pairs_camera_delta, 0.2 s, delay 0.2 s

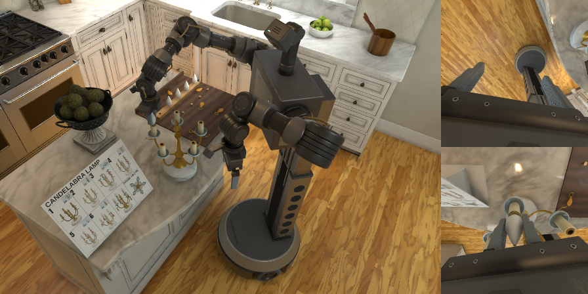R -308 -123 1521, -4 69 73, 31 -68 66, 30. L 32 86 1161, -4 69 73, -21 -71 67, 110. Base. Camera 1341, 4 -69 -73

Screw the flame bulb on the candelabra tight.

R: position x=+1 y=+2 z=+1 rotation rx=-2.2 ry=+34.8 rz=+36.5 grip=-5 | L: position x=+0 y=+0 z=+0 | base forward=+0 left=+0 turn_left=+0.0
